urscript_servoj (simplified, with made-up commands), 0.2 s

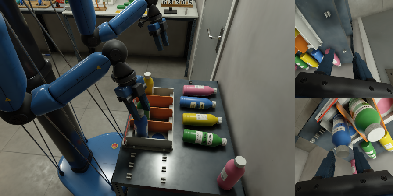R joints -30 -16 131 -22 -103 55, 364 -141 1033, 35 -21 -91, 53 85 0, 46. L joints 26 -6 126 18 -107 -46, 416 302 1051, 32 -18 -93, 47 88 -1, 46. Torso joints 829. Base. Camera 442 -555 1517, -9 71 -70, 99 12 -2
right: servoj([-0.5322, -0.2720, 2.2895, -0.3768, -1.7960, 0.9601])
right: rq_move(132)
left: servoj([0.4460, -0.0984, 2.2050, 0.3209, -1.8660, -0.8071])
left: rq_move(130)
set_torso([0.829])
set_base([0.000, 0.000, 0.0000])

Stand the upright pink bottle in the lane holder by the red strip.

right: servoj([-0.4522, -0.1732, 2.2638, -0.3949, -1.8582, 0.9265])
left: servoj([0.4451, -0.0964, 2.2024, 0.3205, -1.8658, -0.8065])
set_base([0.000, 0.000, 0.0001])
